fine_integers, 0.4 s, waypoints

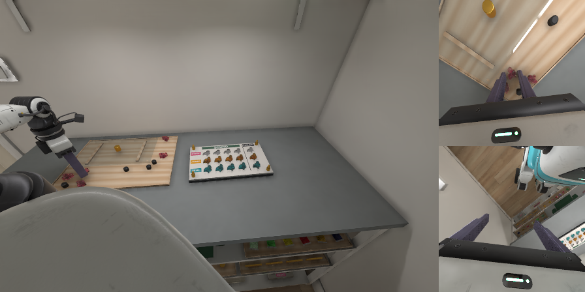R 293 -231 383, 0 0 -100, 0 100 0, 128. L 86 729 25, 0 0 -100, 7 -100 0, 33. Base. Head 43 39. Camera 133 58 489, 57 53 -63, 68 -73 0
29251,-23141,38305,21,31407,7,12800,8591,72855,2541,-31357,-1121,17,3309,0,0,0,7502,6811

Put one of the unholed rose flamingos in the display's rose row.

29248,-23143,38306,21,31407,7,12800,8586,72854,2839,-31355,-1124,18,9,-10,0,-1,7499,6811
